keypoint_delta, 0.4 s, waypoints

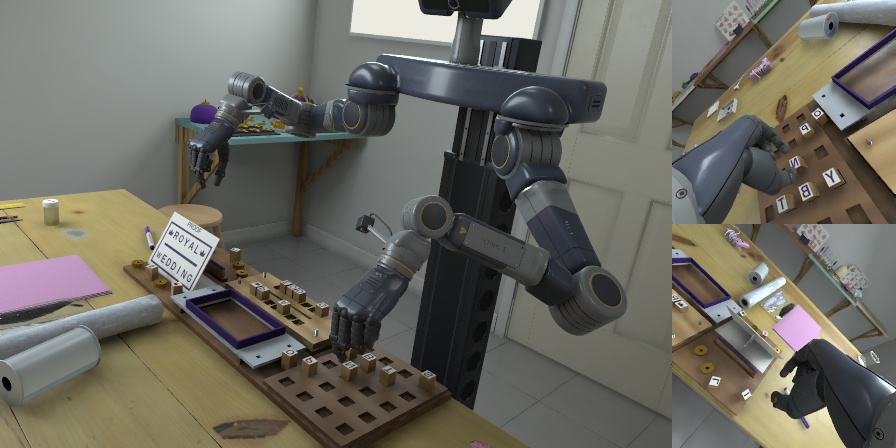R -252 346 1253, 0 100 0, -62 0 -79, 13, tips 15 27 124, 15 67 126, 7 43 74, -10 40 66, -22 39 60. L 73 461 772, 0 100 0, 74 0 67, 12, tips 15 -28 124, 16 -66 125, 7 -44 74, -10 -40 66, -22 -39 60. Base. Camera 530, 3 32 95, 99 -10 0

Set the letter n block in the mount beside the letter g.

R500500500498500496503500503t500500500i500500500m500500500r500500500l500500500 L500518500504500503497500497t500499500i500502500m500500500r500500500l500500500 B500500500
